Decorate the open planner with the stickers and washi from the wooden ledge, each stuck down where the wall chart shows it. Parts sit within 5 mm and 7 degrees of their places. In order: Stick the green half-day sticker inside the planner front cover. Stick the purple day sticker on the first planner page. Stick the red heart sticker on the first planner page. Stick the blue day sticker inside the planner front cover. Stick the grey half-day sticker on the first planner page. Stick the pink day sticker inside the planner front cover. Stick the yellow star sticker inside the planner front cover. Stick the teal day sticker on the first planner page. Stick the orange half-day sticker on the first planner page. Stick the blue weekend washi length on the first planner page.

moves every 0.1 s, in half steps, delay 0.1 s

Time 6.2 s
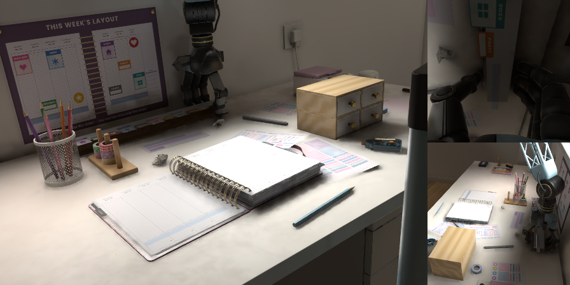C521 R491584545499600501443498582070t500452676i530545678m500545678r470545678e498428468

Rt500502500i500498500m500498500r500498500
Rt500505500i500495500m500495500r500495500
Rt500509500i500492500m500492500r500492500
Rt500511500i500489500m500489500r500489500
Rt500512500i500488500m500488500r500488500
Rt500512500i500489500m500489500r500489500
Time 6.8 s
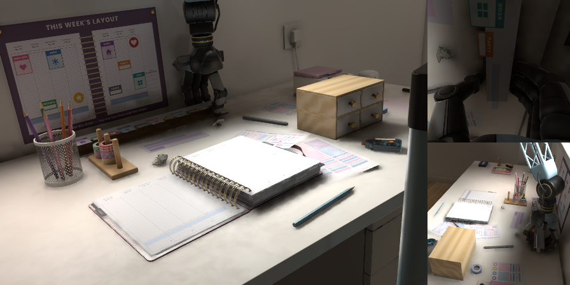C521 R491584545499600501443498582049t500462676i530535678m500535678r470535678e498428468

Rt500506499i500498500m500498500r500498500
Rt500514496i500493498m500493498r500493498
Rt500522492i500489497m500489497r500489497
Rt500523492i500488497m500488497r500488497
Rt500524492
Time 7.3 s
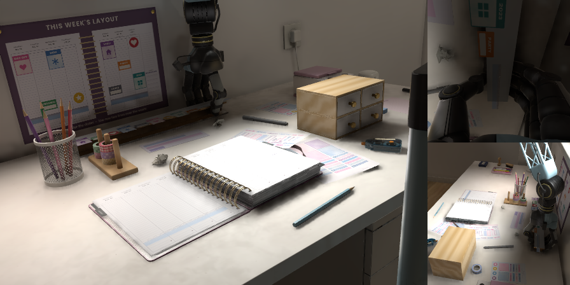C521 R491584545499600501443498582038t500468675i530530677m500530677r470526677e498428468

Rt500523492
hold
Rt500520493i500492498m500493498r500493498
Rt500518494i500494499m500494499r500494499
Rt500516495i500495499m500495499r500495499
Rt500515495i500496499
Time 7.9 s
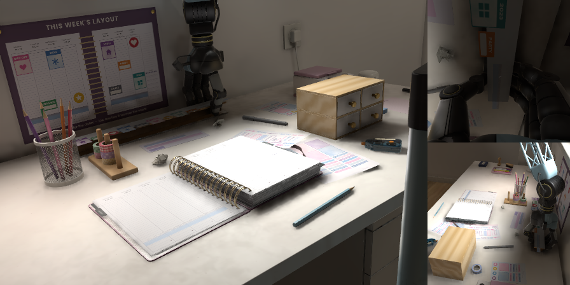C521 R491584545499600501443499582034t500469675i530527677m500527677r470527677e498428468

Rt500514496m500496499r500496499
hold
Rt500513496i500497499
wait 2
R503500501t500519493i500493498m500493498r500493498
R508500502t500522492i500492498m500491498r500491498
R515500505t500524492i500490498m500490498r500490498
R522500505
R524500504500498500500m500489497r500489497
R525500503t500523492i500489497
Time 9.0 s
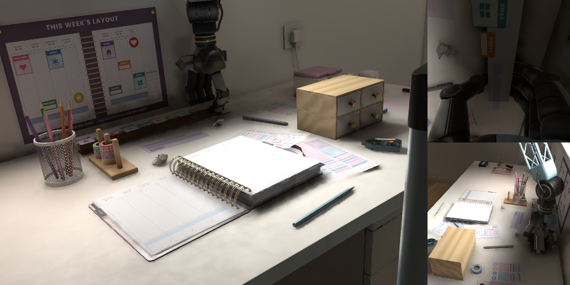C521 R494584545499600501443499582033t500470675i530527677m500527677r470527677e500428468

R525500505
R527500504t500521492i500490497m500490497r500490497
R524500504
R523500502t500520493i500491498r500491498
R518500503
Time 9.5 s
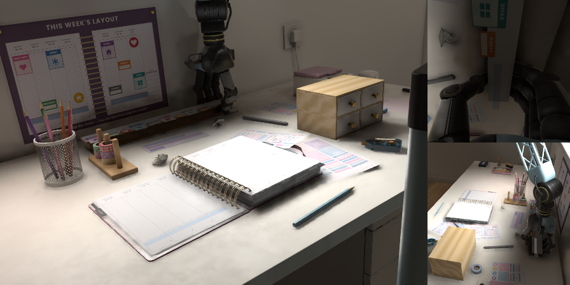C521 R500584547499600501443499582033t500470676i530527677m500527677r470527677e504428469

R515500502
Rm500491498
hold
hold
Rt500519494
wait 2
R503500498
R506500494
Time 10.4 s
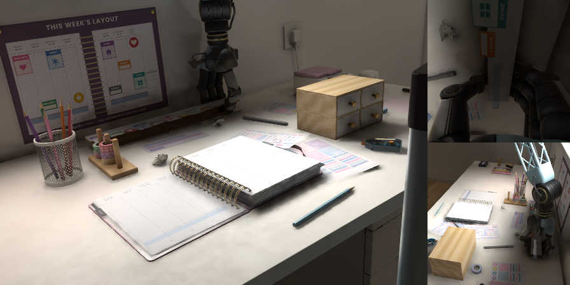C521 R501584547499600501443499582033t500470676i530527678m500527677r470527677e505428470

R507500493
R506500494
R504500495t500517494i500491498r500492498
Rm500491498
Ri500492498
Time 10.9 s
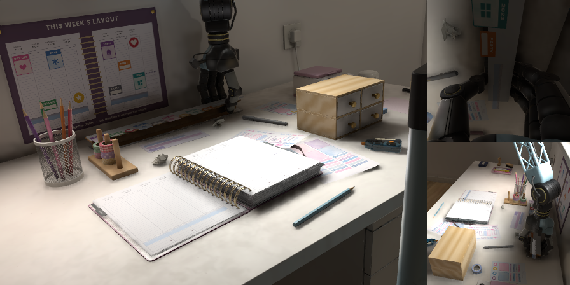C521 R502584546499600501443499582034t500470676i530527678m500527678r470527677e505427470

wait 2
Rt500508498i500496499m500496499r500496499
Rt500501500i500499500m500499500r500499500
Rt500499500i500501500m500501500r500501500
Rt500499500
Rt500498500i500501500m500501500r500501500
Ri500501500m500501500r500501500
Rt500495500i500505500m500505500r500505500
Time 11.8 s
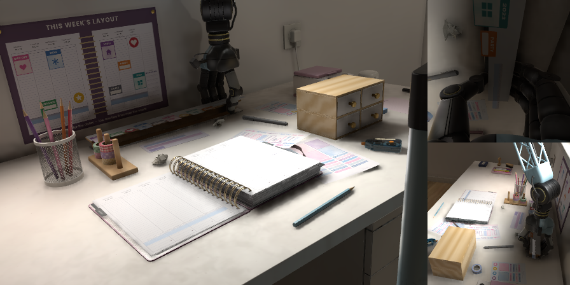C521 R502584546499600501442499582037t500468676i530529678m500529678r470529678e505427470

Rt500492500i500510500m500510500r500511500
Rt500489500i500515500m500515500r500513500
Ri500515500m500515500r500509500
Ri500506500m500506500
Ri500499500m500499500
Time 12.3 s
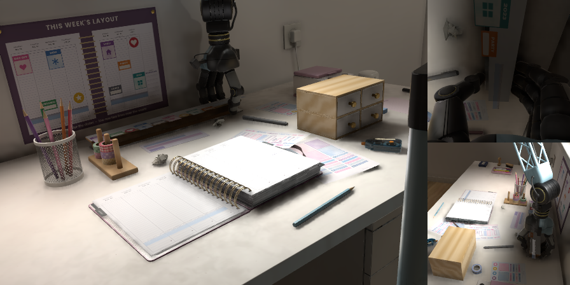C521 R502584546499600501442499582063t500458676i530545678m500545678r470541678e505427470

Rt500496500i500499500m500499500r500502500
R497500502t500497500
R498496504
R499488503
R500474496
R500462486501500502500
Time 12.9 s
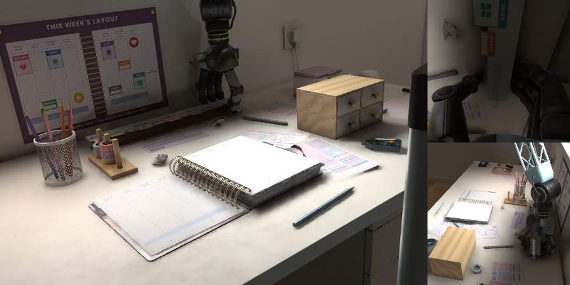C521 R502582546499600501442499582065t500455676i530544678m500544678r470543678e505424470

R500454474504500502500
R503458456505500504500
R504466450505500504500
R502478458
R500488474501502502500
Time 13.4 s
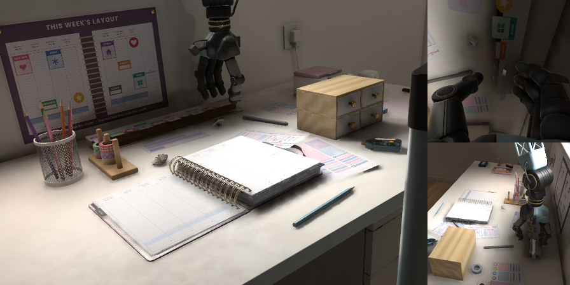C521 R503572536496600506442493581065t500455676i530544678m500544678r470543678e507406470

hold
R501498497500500500500
hold
hold
Rt500497501i500504501m500502501r500505501
Rt500486504i500519502m500513503r500522502
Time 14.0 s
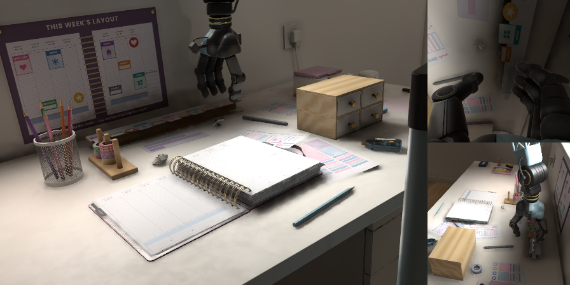C521 R502572535496600506443493582065t500455676i530544678m500544678r470543678e507404470

Rt500469504i500554495m500530503r500547499
Rt500458500i500564486m500539500r500566486
Rt500465497i500552484m500534497r500559479
Ri500529486r500531484
Rt500490497i500514491m500509498r500516489
